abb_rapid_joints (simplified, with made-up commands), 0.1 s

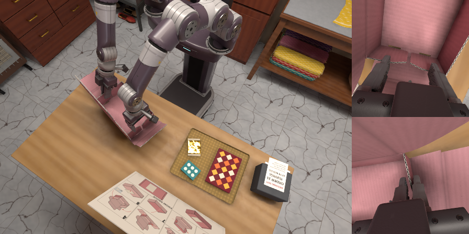R joints -11 41 10 104 -67 6 84, 539 -117 858, 40 -2 -92, -12 -99 -3, 13. L joints -8 47 10 74 0 47 -87, 552 118 882, 1 0 -100, -100 9 -1, 74. Torso joints 675. Base. Camera 724 433 1656, -34 -24 -91, -61 79 1
T_ROB_R: MoveAbsJ [-11.3,41.0,9.9,103.5,-66.8,6.4,84.2], v10, fine, tool0;
T_ROB_R: g_MoveTo 13.0;
T_ROB_L: MoveAbsJ [-8.2,47.5,10.4,74.2,-0.2,47.1,-87.0], v10, fine, tool0;
T_ROB_L: g_MoveTo 73.9;
Set_torso [675.4];
Set_base [0.0,0.0,0.0];

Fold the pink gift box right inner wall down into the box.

T_ROB_R: MoveAbsJ [-9.7,50.2,-10.0,110.8,-23.7,8.7,40.2], v800, fine, tool0;
T_ROB_L: MoveAbsJ [-8.1,48.6,10.8,73.9,-0.1,46.7,-87.6], v50, fine, tool0;
T_ROB_L: g_MoveTo 74.5;
Set_base [0.0,-0.1,0.0];
